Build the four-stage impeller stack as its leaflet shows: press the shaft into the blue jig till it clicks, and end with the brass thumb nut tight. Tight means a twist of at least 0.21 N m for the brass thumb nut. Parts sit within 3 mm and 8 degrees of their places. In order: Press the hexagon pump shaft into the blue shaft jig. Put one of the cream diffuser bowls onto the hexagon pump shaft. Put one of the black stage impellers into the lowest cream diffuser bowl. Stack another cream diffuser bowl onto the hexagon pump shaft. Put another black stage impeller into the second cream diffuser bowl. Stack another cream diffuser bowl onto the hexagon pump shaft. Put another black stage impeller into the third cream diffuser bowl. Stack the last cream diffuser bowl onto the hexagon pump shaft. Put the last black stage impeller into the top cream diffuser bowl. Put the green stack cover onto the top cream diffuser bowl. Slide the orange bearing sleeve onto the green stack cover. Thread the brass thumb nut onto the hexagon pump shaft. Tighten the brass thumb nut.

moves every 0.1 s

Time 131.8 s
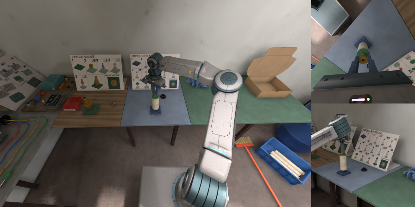C548 R499637397500600500427500569025e570576345

R501501501501555500500
R501501501500555500500e495487495
R501501501501555500500
R501501501501555500500
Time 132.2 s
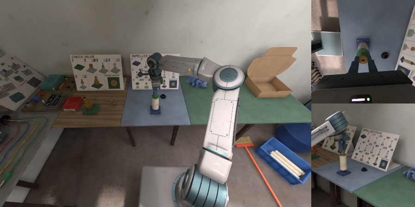C548 R499637397500600500498500600025e567570342

R501501501501555501500
R501501501501555500500
R501501500501555500500
R501501500501555500500e492486493
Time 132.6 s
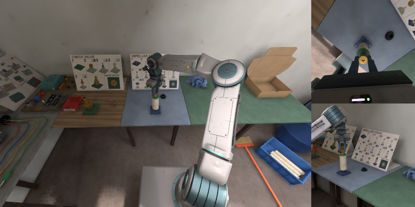C548 R499637397500600500570500571025e564563339

R501501501501554500500
R501501501500554500500
R501501500500555500500
R501501500501555500500
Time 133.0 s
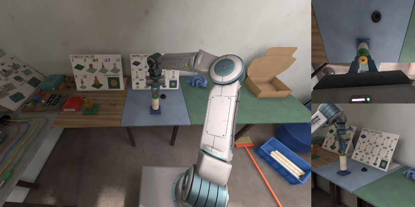C548 R499637397500600500600500500025e559557337

R501501500501554500500
R501501500500554500500
R501501500500554500500
R501501500500554500500
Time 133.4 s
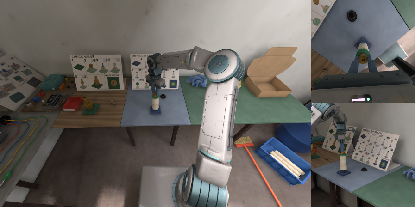C548 R499637397500600500570500429025e553551333

R501501500500554500500
R501501500501554500500e488491494
R501501500501554500500
R501501500500554500500
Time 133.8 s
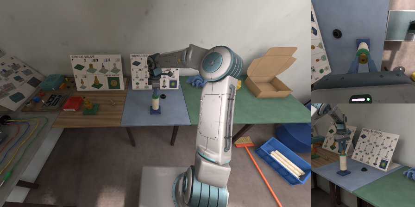C548 R499637397500600500498500400025e547547330

R501501500500554500500
R501501500501552500500
R501501500501542500500
R501500500500530500500
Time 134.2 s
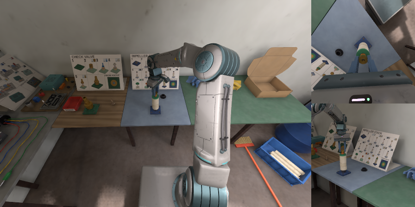C548 R500637397500600500440500420025e542544328

R501500500500516500500
hold
hold
R501500500500499500515
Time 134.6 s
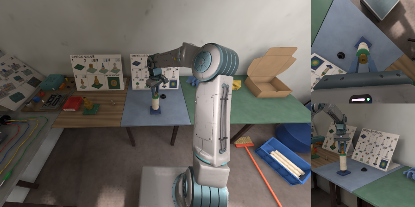C548 R500637397500600500429500429025e540544327

R501500500500499500514
hold
R499500500
R499500500501498500500
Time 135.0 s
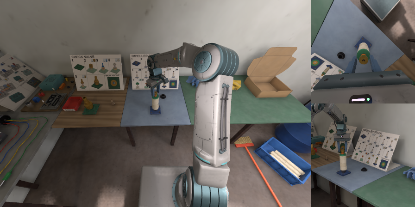C548 R500637397500600500430500429039e540544327

R499500500500486500500
R500499500500471500500
R500500500500458500500
R500499500500450500500
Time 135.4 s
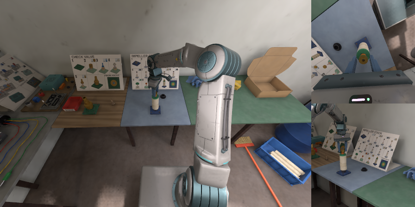C548 R499637397500600500470500405039e543545328

R500500500500447499500
R500500500500446499500
R500500500500446500500e517511508
R501500500500447500500
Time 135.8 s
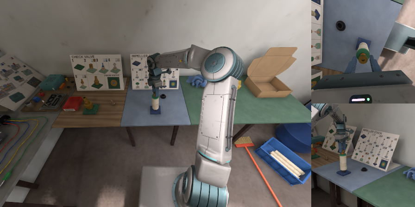C548 R500637397500600500546500411039e549548331

R501500500500447500500
R500500500500446500500
R499500500500446500500
R500500501500446499500
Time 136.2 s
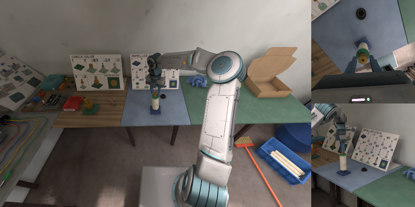C548 R499637397500600500596500471039e555553334

R500500500500446499500
R500500500500446500500e515516509
R500500500500446500500
R501500500500446500500
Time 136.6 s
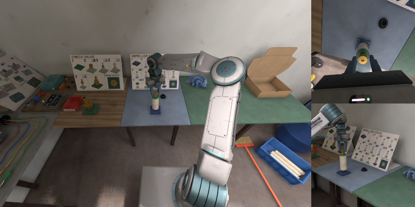C548 R499637397500600500588500548039e561559337

R500500499500446499500
R500500500500446499500
R500500500500446500500
R500500500499447500500e510519508
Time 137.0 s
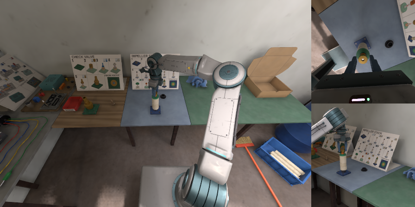C548 R500637397500600500528500596039e565565340

R500500500500447499500
R500501501500446499500
R500500500500446500500
R500500500499446500500
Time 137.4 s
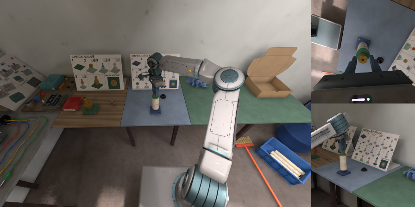C548 R500637397500600500451500587039e568572343

R500500500500446499500e505516506
R500500500500446499500
R500500499500446500500
R500500500500446500500
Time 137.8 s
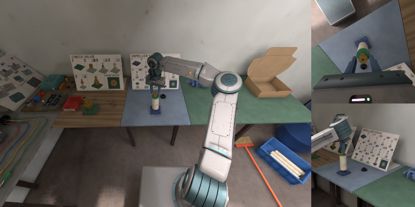C548 R499637397500600500404499526039e570578345

R500500500500446499500e503515505
R500501500500446499500
R500500500500446499500
R500500500500448499500
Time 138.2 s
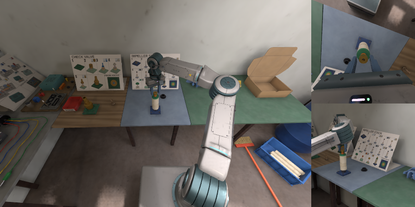C548 R499637397500600500409500459039e571584347

R500500500500458499500
R500500500500471500500e501509503
R500499500500485500500
hold
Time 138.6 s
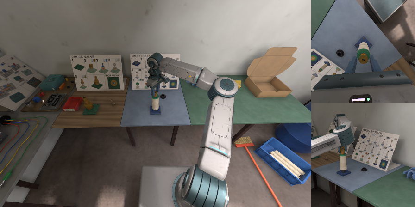C548 R500637397500600500437500423039e572587348

R500500500
R500500499500500500461
hold
hold
hold
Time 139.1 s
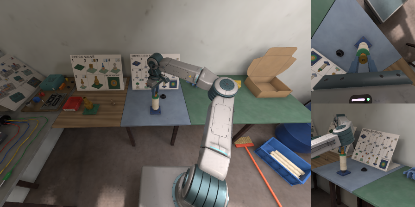C548 R499637397500600500437500422025e572587348

R500500501500503500500
R500500501500515500500
R500500501500528500500
R500500501500541500500
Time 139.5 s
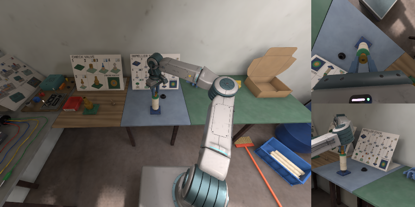C548 R499637397500600500423500437025e571585348

R500500501500550501500
R500501501500554501500e499490496
R500501501500555501500
R500501501500555501500
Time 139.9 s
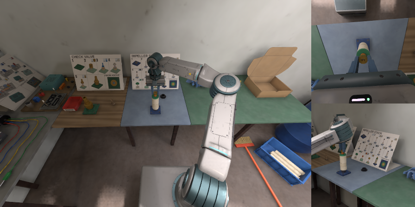C548 R499637397500600500400500506025e570580346

R501501501501555501500e499488496
R501501501501555500500
R500501501500555500500
R500501501500555501500
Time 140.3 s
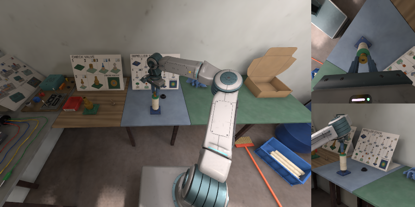C548 R499637397500600500435501576025e569575344

R501501501501554501500
R501501501501554500500e496487494
R500501501501554500500
R501501500501555500500
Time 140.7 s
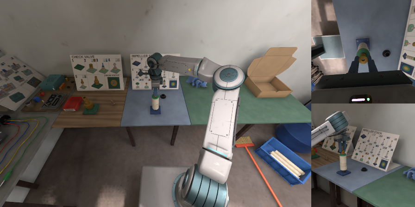C548 R499637397500600499498501600025e567569342

R501501500501555500500
R501501501501554500500
R501501501500554500500
R500501500500554500500e491486493
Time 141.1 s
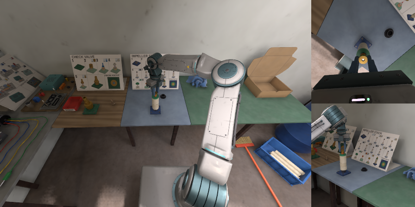C548 R499637397500600500577500564025e563562339

R500501500501554500500
R501501500500554500500
R501501500500554500500
R500501500500554500500
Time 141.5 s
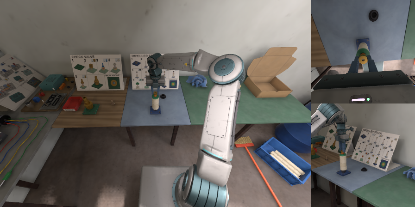C548 R499637397500600500599500490025e558556336

R500501500500554500500
R500501500500554500500e488489494
R500501500500554500500
R501501500500553500500
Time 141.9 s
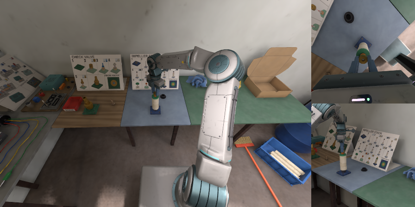C548 R499637397500600500563500422025e552551333

R500501500500553500500
R500501500500554500500
R500501500501554500500
R500501500501554500500
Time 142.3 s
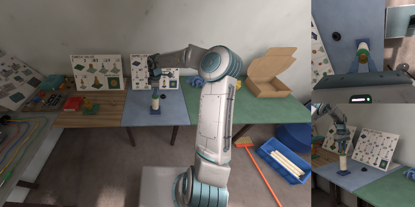C548 R499637397500600500489500401025e546546330

R501501500500552500500
R501500500500542500500
R501500500501529500500
R501500500500515500500
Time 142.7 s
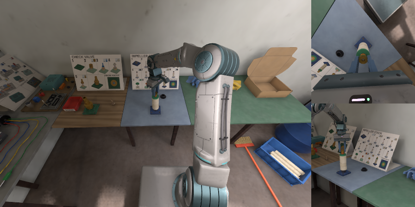C548 R500637397500600500437500423025e541544328

R500500500500505500500
hold
hold
R500500500500500500514
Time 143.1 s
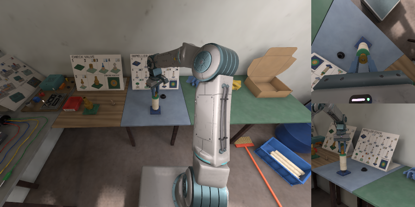C548 R499637397500600500430500428025e540544327

hold
hold
R500500500
R500500500500492500500
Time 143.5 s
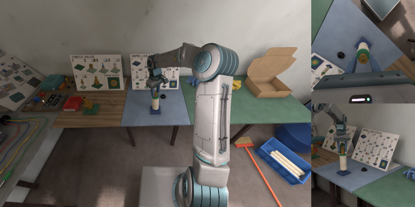C548 R499637397500600500430500429039e540544327

R500499500500479500500e509504503
R501499500500465500500
R501499501500454500500
R500499500500448500500
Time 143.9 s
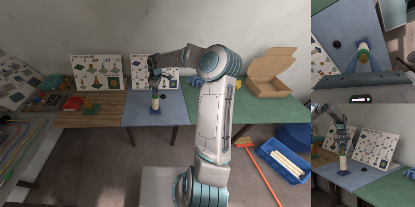C548 R499637397500600500479500402039e545546329

R499500500500446500500
R500500500500446500500
R500500500500446499500
R500500500500446500500
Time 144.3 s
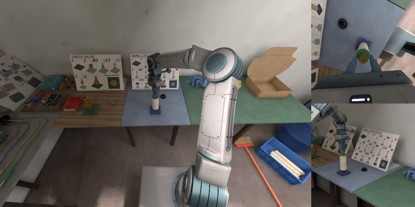C548 R499637397500600500555500417039e550549332

R500500500500446500500
R501500500500446500500e517513508
R500500500500446500500
R500500500500447500500
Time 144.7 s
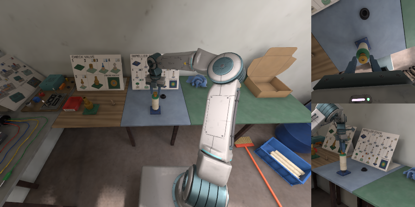C548 R499637397500600500596500472039e557555335

R500500500500447500500
R499500500500446500500
R500500500500446499500
R500500500500446499500e512517508
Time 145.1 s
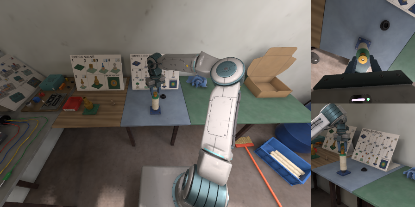C548 R499637397501600500583500556039e562560338

R500500500500446500500
R501500500500446500500
R500500500500446500500
R500500500500446500500
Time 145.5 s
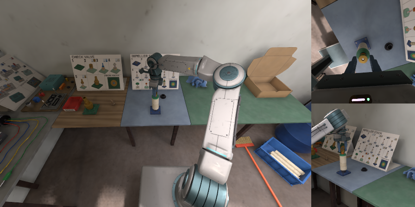C548 R499637397500600500518500598039e566567341

R500501500500447500500
R500500500500446499500e506517507
R499500500500446499500
R500500500500446499500
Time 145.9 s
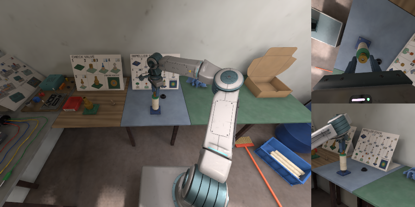C548 R499637397500600500451500587039e569574344

R501500500500446500500
R500500500500446500500e505516505
R500500500500446499500
R500500500500446499500
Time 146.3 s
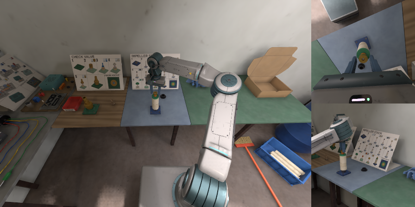C548 R500637397500600500401500516039e571579345

R500500500500446499500
R500500500500447499500e502514505
R500500500500447499500
R500500500500452499500
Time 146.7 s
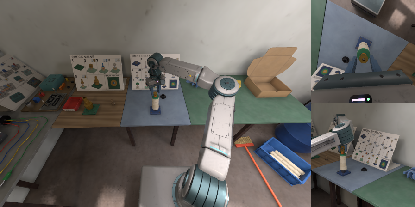C548 R500637397500600500418500442039e572585347

R500500500500464500500
R500500500500478500500
hold
R500500499500498500500
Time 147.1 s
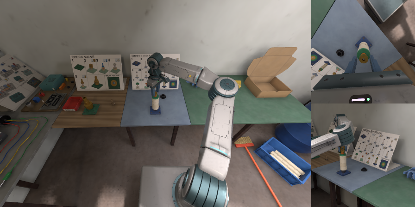C548 R499637397500600500437500422039e572587348

hold
R500500500500500500461
hold
hold
hold
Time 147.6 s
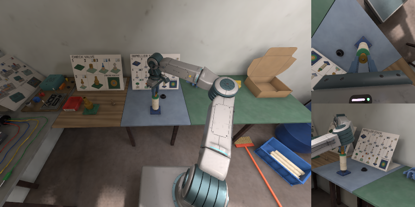C548 R499637397500600500437500422025e572587348

R500500501500508500500
R500500501500521500500e499499500
R500500501500536500500
R500500501500547500500
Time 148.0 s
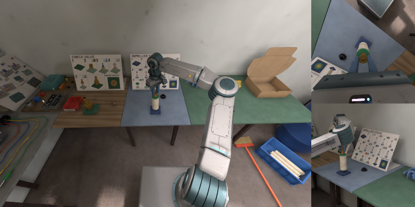C548 R499637397500600500418500443025e571585348

R500500501500552500500
R500501501500554501500e499490496
R501501501500555501500
R500501501500555501500
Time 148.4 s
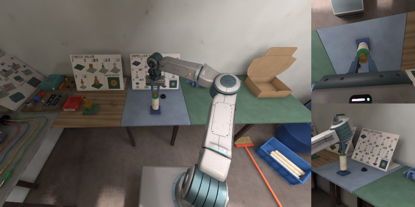C548 R499637397500600500401500516025e570580346

R500501501500555501500
R500501501501555501500e498488496
R500501501501554500500
R501501501500554500500
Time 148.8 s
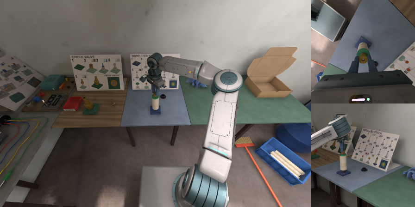C548 R499637397500600500442500582025e569575344

R501501501501554501500
R501501500501554500500
R500501501501554500500e494486494
R500501501500554500500
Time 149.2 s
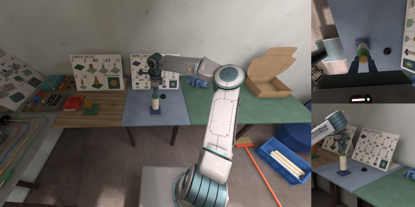C548 R499637397500600500508500600025e566568342

R501501501501554500500
R501501500501554500500
R501501500501554500500
R501501500500554500500
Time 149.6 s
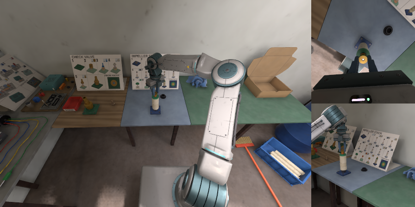C548 R499637397500600500583500556025e563562339

R500501500500554500500
R500501500500554500500e489487493
R500501500500554500500
R501501500500554500500
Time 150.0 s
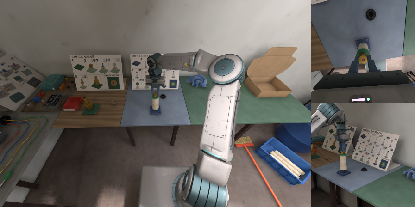C548 R499637397500600500598500481025e558556336

R500501500500554500500
R500501500500554500500
R500500500500554500500
R501500500500553500500e488490493
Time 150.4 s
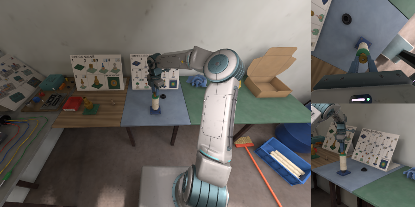C548 R499637397500600500555500416025e552550332

R500500500500553500500
R500500500501554500500
R500500500501554500500
R501500500500554500500
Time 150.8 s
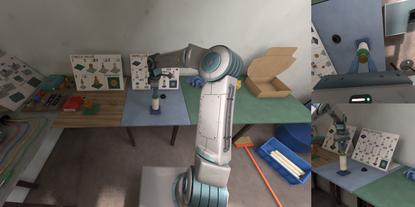C548 R499637397500600500480500402025e546546329

R501500500500548500500
R500500500500536500500
R500500500500522500500
R500500500500510500500
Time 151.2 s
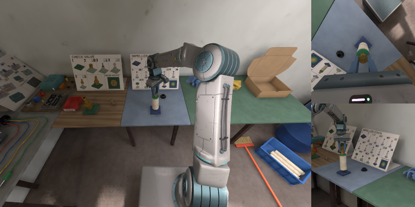C548 R499637397500600500432500426025e541544328

hold
hold
R501500500500500500515
R501500500500500500514
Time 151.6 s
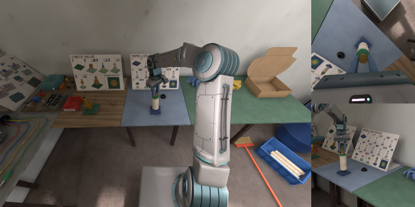C548 R499637397500600500430500428027e541544328

hold
hold
R499500500500497500500
R500500500500486500500
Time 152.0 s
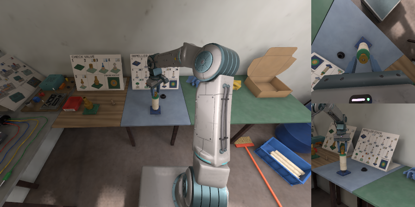C548 R499637397500600500432500427039e541544328

R500499500500473500500e510504504
R500499500500460500500
R500499500500452500500
R500499500500449500500
